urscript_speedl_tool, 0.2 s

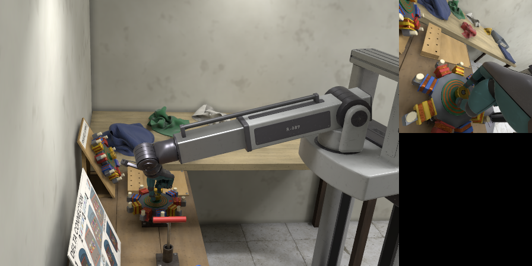R -90 891 1484, 0 100 0, 42 0 91, 7, tips 16 28 122, 15 67 123, 7 32 70, -8 28 64, -17 30 56. Base. Camera 986, 3 40 92, 100 -7 0

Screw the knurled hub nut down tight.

speedl(in_tool([0.000, 0.000, 0.000, 0.00, 0.00, 0.00]), a=5)
rq_move(255)
set_thumb([-0.065, -0.200, 0.114])
set_index([-0.041, 0.211, 0.094])
set_middle([0.000, 0.000, 0.000])
set_ring([0.003, -0.003, 0.005])
set_little([0.000, -0.001, -0.008])
set_base([0.000, 0.000, 0.00])
